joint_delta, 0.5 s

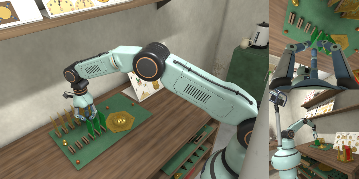R joints -22 55 54 -2 66 112, 617 251 965, 1 0 -100, 2 -100 0, 18, tips 0 -17 147, 15 8 146, -14 9 147. Torso joints 312. Base. Camera -53 526 1587, 61 -55 -57, -69 -72 -5

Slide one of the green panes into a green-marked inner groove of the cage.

R501514493500496504499t500501500i500500500m500500500 B500500500
